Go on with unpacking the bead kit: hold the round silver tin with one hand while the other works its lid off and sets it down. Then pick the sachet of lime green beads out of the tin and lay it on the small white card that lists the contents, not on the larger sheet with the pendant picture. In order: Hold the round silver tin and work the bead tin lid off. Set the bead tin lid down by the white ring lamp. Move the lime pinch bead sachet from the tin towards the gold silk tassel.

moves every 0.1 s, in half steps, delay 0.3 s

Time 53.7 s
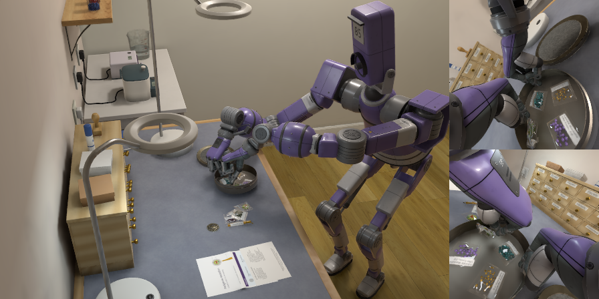C533 R500760606511599487427499431000t522544580i517546624m506544574r490540566e554752676 L508754587490594467594499467000t508457623i518455624m506455563r490457556e605704566

hold
Rt499500500
hold
hold
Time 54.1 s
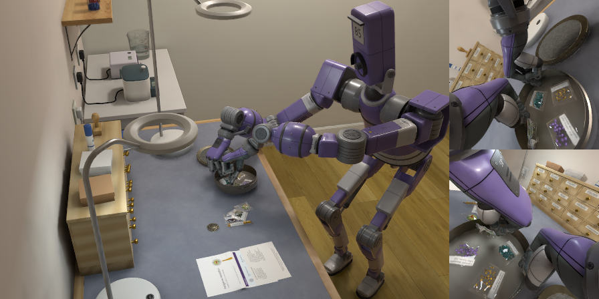C533 R500760606511599487427499431000t522545580i518548625m506544574r490540566e554752676 L508754587490594467594499467000t508457623i518455624m506455563r490457556e605704566

Rt500499500i499501500
hold
Ri499501500
Ri499502501
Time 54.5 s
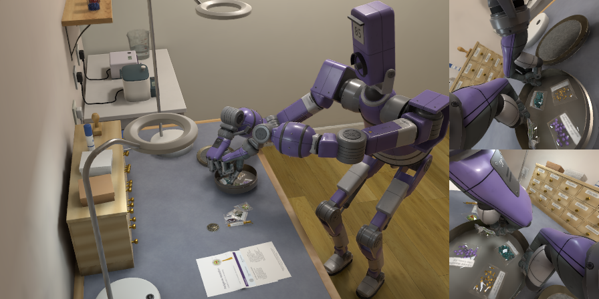C533 R500760606511599487427499431000t521545580i518548625m506544575r490540566e554752676 L508754587490594467594499467000t508457623i518455623m506455563r490457556e605704566

Ri499503501
Ri499502501m501499500
Ri499500500
Ri500499500
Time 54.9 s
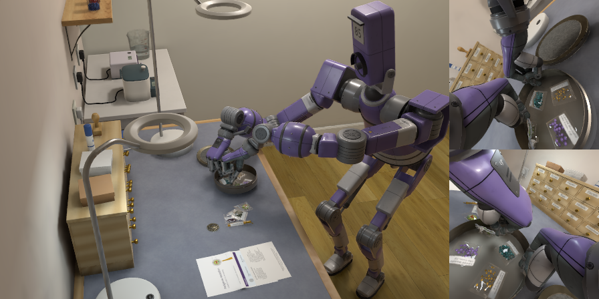C533 R500760606511599487428499431000t521544580i517548625m506544574r490540566e554752676 L508754587490594467594499467000t508456623i518456623m506455563r490457556e605704566

hold
hold
hold
Rm499500500
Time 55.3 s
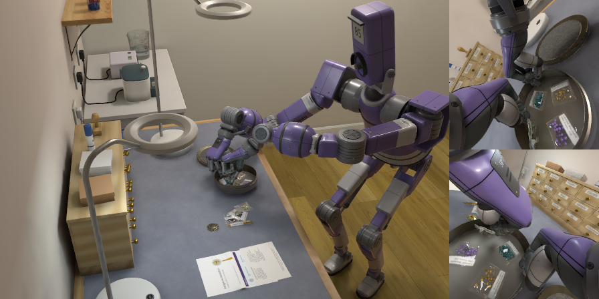C533 R500760606511599487427499431000t521544580i517548625m507543574r490540566e554752676 L508754587490594467594499467000t508456623i518456623m506455563r490457556e605704566

Rm499501500
hold
hold
Ri499501500
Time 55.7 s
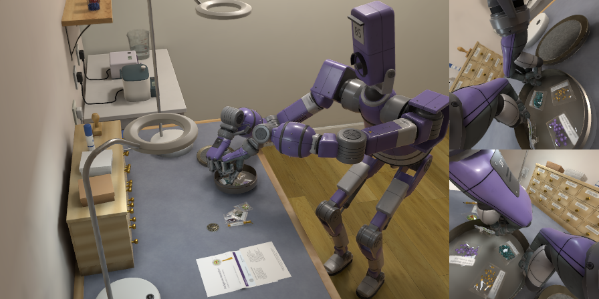C533 R500760606511599487427499431000t521544580i517547624m506543574r490540566e554752676 L508754587490594467594499467000t508456623i518456623m506455563r490457556e605704566

Rt500501500
Ri499500500m500500501
Ri499502501
Ri499501500
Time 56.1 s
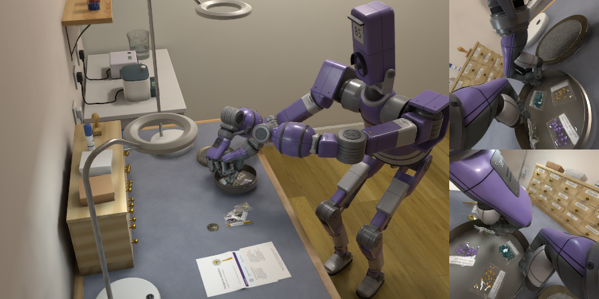C533 R500760606511599487427499431000t521544580i517547624m506544574r490540566e554752676 L508754587490594467594499467000t508456623i518456623m506455563r490457556e605704566

hold
Rt500499500
Ri500502501
Ri500502501
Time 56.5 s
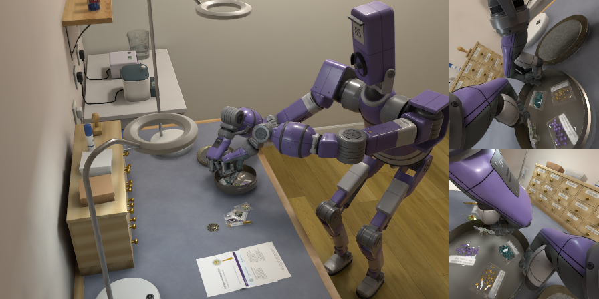C533 R500760606511599487427499431000t521545580i517547624m506544574r490540566e554752676 L508754587490594467594499467000t508456623i518456623m506455563r490457556e605704566

hold
hold
Rt499500500
hold
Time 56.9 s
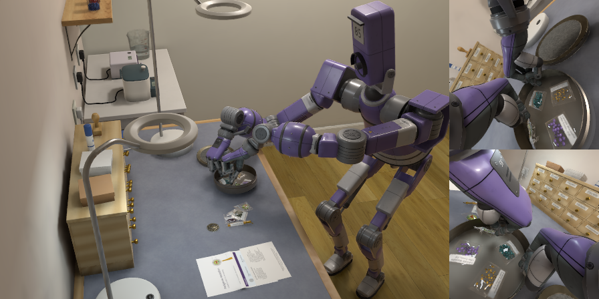C533 R500760606511599487427499431000t521544580i517547624m506544574r490540566e554752676 L508754587490594467594499467000t508456623i518456623m506455563r490457556e605704566

hold
hold
hold
hold
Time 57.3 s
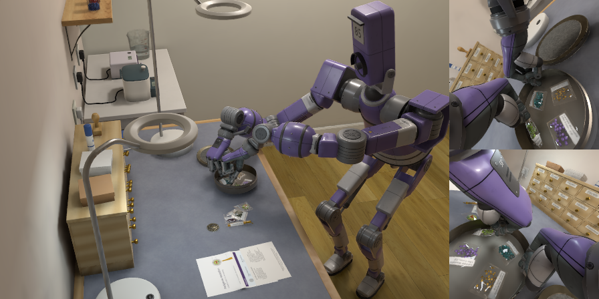C533 R500760606511599487427499431000t521544580i518548625m506544574r490540566e554752676 L508754587490594467594499467000t508456623i518457623m506455563r490457556e605704566

Ri499500500m500499501
hold
hold
hold
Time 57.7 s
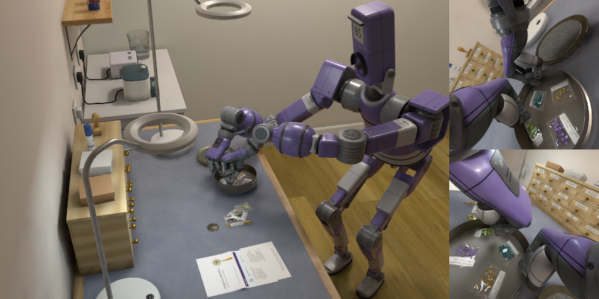C533 R500760606511599487427499431000t521544580i517548625m506544574r490540566e554752676 L508754587490594467594499467000t508455623i518457623m506455563r490457556e605704566

Rt501500500
Rm500501500
hold
hold
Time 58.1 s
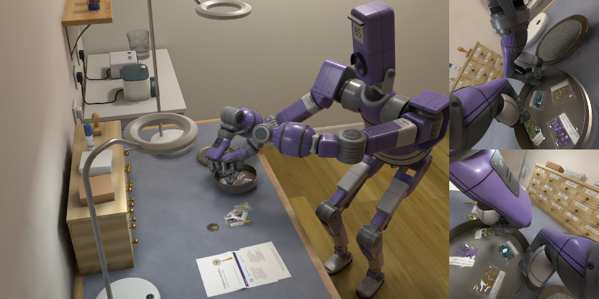C533 R500760606511599487427499431000t521544580i517548625m506543575r490540566e554752676 L508754587490594467594499467000t508455623i518457623m506455563r490457556e605704566

hold
hold
hold
R500504500 L500492500502496500500
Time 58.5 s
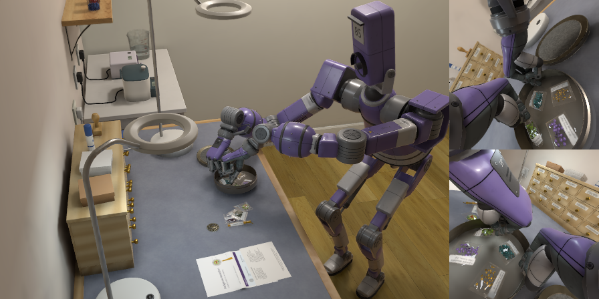C533 R500760606511599487427499431000t522544580i517548625m506544574r490540566e554752676 L508754587490594467594499467000t508455623i518457623m506455563r490457556e605704566

R500508500 L500484500502492500500t508493497i501505497m500500502r500501502
R500510500t499500500 L498482500504484501500t507507501i498488502m500500506r500502506
L498488500508476502500t506519502i497476502m500502508r500502506
R500510500m500499500 L498490498510470502500t506519502i497479502m500501508r500501506
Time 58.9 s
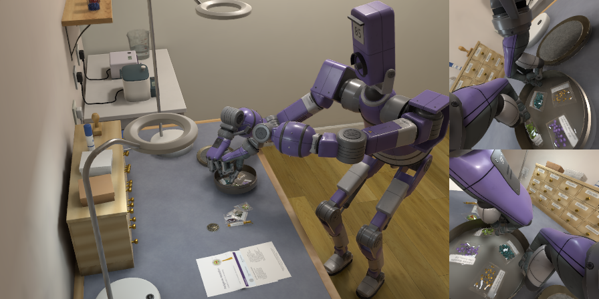C533 R500760606511598487427499431000t522544580i517548625m506544574r490540566e554752676 L509753587490594468595499469000t508455623i518457623m506455563r490457556e605704566

L498490500509468504500t504513501i499484501m500500505r500501505
L498488500509466504500m500500502
Rm500500501 L498488500512466503500i500497500m500500501
L498490498512466503500
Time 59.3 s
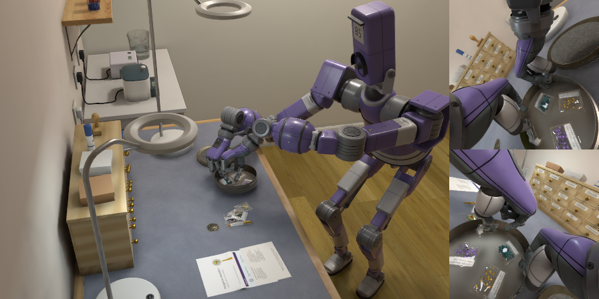C533 R499760606511599487427499431000t521544580i517547624m506544574r490540566e554752676 L509750587494596471599501484008t513471624i515437625m507457572r490459563e604702567

Ri499502501 L501490496510466502500
L503490497510466502500
Rt499501500 L503488495509466504500e495486511
Ri499503501 L503492495511466505500
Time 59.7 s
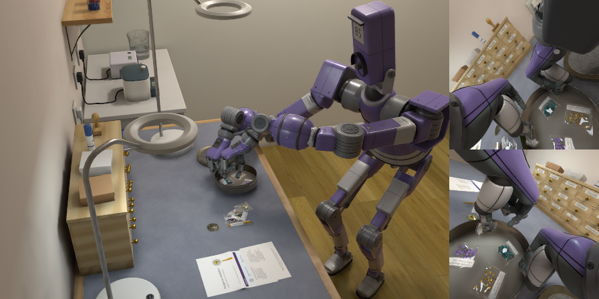C533 R499760606511599487427499431000t521544580i517547624m506543574r490540566e554752676 L509748587499598479599504512017t515476624i515431625m507457574r490460566e603701570

L505494495512466503500
Ri499504501m500501502 L508496494510466502500
L508496492510466502500
L508500492510468502500
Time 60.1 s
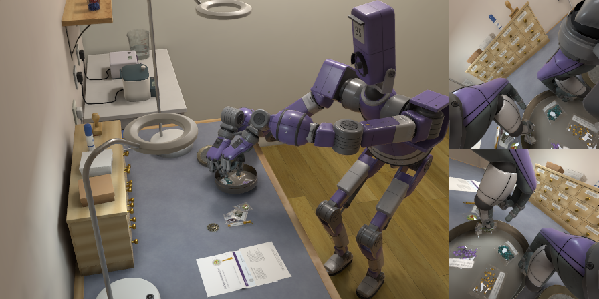C533 R500760606511599487427499431000t521544580i517547624m506543574r490540566e554752676 L510746586500599486593505537017t515476624i515431625m507457574r490460566e602699572

R500510500i499505501 L508500494510470502500
L507500495508474502500
Rt500500501 L507500495508476502500
L505502495506480501500
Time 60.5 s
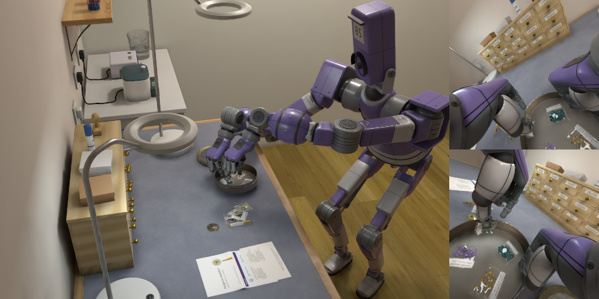C533 R500760606511599487427499431000t521544580i517546624m506544574r490540566e554752676 L512745585501600494581503558017t515476624i515431625m507457574r490460566e602699574

Ri499506502m500500502 L503500497504486501500
L500500498502492500500
hold
Rm500500502
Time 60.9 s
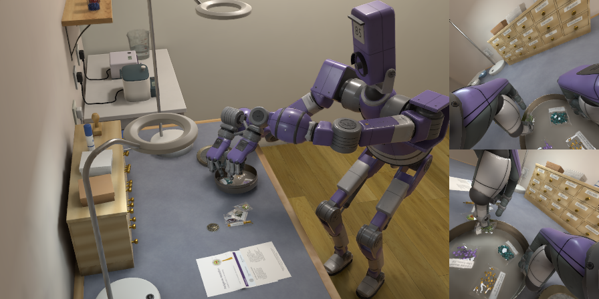C533 R500760606511599487427499431000t521544580i517547624m506544574r490540566e554752676 L513745585500600499571501570017t515476624i515431625m507457574r490460566e602700575

Rt500499500
Ri499506502
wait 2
L498502500
hold
Ri498506502
Rm500499502
hold
Ri499505501m500499501
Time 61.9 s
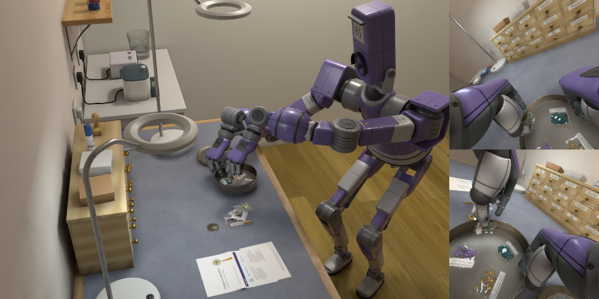C533 R500760606511599487427499431000t521544580i517547624m506544574r490540566e554752676 L513745584500600500569500573017t515476624i515431625m507457574r490460566e601700576

hold
hold
Ri499505502m500500501
hold
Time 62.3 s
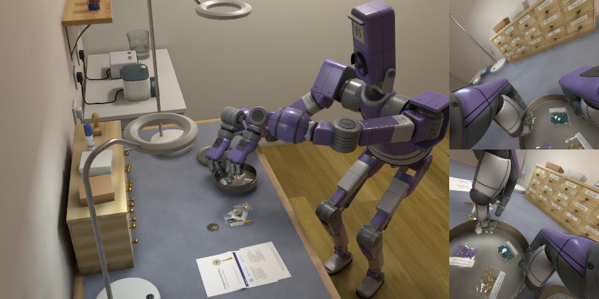C533 R499760606511599487428498431000t521544580i517548624m506543575r490540566e554752676 L513745584500600500569500573017t515476624i515431625m507457574r490460566e601700576

hold
Ri499504501
Ri499505501
Ri499504501
